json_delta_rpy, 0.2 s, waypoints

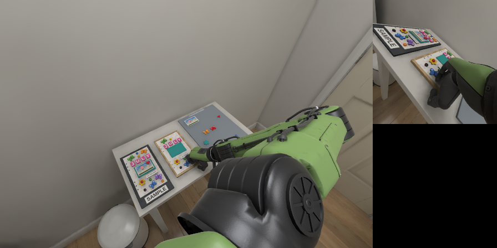R 287 -363 0, 3 7 -100, 100 8 3, 12, tips 18 28 107, 18 66 108, 7 44 74, -10 40 66. Base. Head -51 48. Camera 99 -62 692, 42 -52 -75, -78 -63 0

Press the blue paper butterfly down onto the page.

{"arm": {"position": {"x": -1.9, "y": -1.5, "z": 0.8}, "rotation": {"roll": -0.2, "pitch": 1.1, "yaw": 0.0}, "thumb": {"thumb_x": 0.0, "thumb_y": 0.1, "thumb_z": 0.0}, "index": {"index_x": -0.5, "index_y": 0.0, "index_z": 0.1}, "middle": {"middle_x": 0.0, "middle_y": 0.0, "middle_z": 0.1}, "ring": {"ring_x": 0.0, "ring_y": 0.0, "ring_z": 0.1}}, "base": {"forward": 0.2, "left": 0.0, "turn_left": 0.0}, "head": {"pan": 0.1, "tilt": 0.0}}
